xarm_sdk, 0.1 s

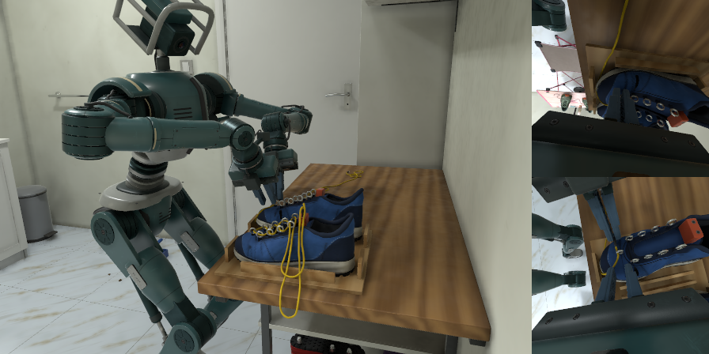R 410 -132 111, 10 50 -86, 98 10 17, 18. L 405 -54 93, 21 -46 -86, 98 10 18, 4. Base. Camera 802 -1015 435, -39 88 -27, 92 40 -3
right.set_servo_cartesian([410.0, -132.0, 110.8, 168.6, -28.7, 101.1])
right.set_gripper_position(136)
left.set_servo_cartesian([404.8, -54.1, 93.1, 167.9, 28.4, 90.3])
left.set_gripper_position(29)
base.move(0.0, 0.0, 0.0)

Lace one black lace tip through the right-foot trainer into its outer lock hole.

right.set_servo_cartesian([406.4, -122.7, 113.5, 169.3, -24.8, 98.5])
left.set_servo_cartesian([403.5, -53.9, 98.0, 160.0, 29.6, 85.3])
left.set_gripper_position(0)
